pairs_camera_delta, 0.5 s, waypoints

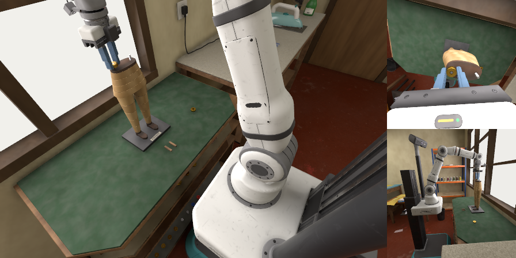R -259 -212 602, 2 66 75, 33 -71 62, 25. Base. Camera 1443, -2 -66 -75

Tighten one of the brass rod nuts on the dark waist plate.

position x=+0 y=+1 z=+1 rotation rx=+0.0 ry=-0.9 rz=-1.1 grip=+15
